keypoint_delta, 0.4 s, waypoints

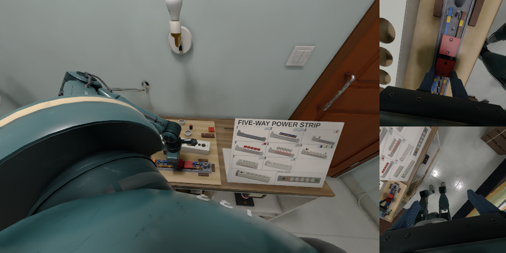R 381 164 4, 0 100 0, 68 0 -73, 110. L -66 547 315, 0 100 0, -7 0 -100, 35. Base. Head 47 45. Camera 601, 0 70 71, 100 0 0

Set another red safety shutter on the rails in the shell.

R500500500 L500511500502501535497501466 B500500500
